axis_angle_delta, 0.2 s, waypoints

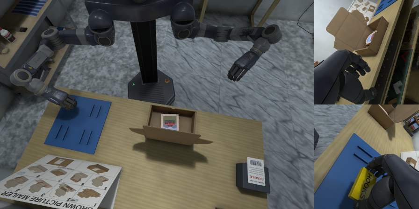R 383 -470 883, 8 -3 -100, 36 93 0, 69, tips 16 4 125, 21 88 125, 4 88 125, -13 88 122, -28 85 110. L 358 462 962, 28 -14 -95, -45 86 -25, 36, tips 15 -21 124, 21 -72 126, 4 -72 125, -13 -73 121, -27 -75 109. Base. Camera 782 19 1668, -39 2 -92, 10 99 -2

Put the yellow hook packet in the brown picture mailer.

right position: 1.6 5.0 0.4; rotation: 0.04 0.07 1.00 0.7; gripper: 5.4; thumb: 0.0 1.4 0.0; index: 0.0 -1.0 0.0; middle: 0.0 -0.5 0.0; ring: 0.1 -0.2 0.0; little: 0.0 0.0 0.0
left position: 0.0 0.0 0.0; gripper: 3.6; thumb: 0.0 0.0 0.0; index: 0.0 0.0 0.0; middle: 0.0 0.0 0.0; little: 0.0 0.1 0.0
base: 0.0 0.0 0.0
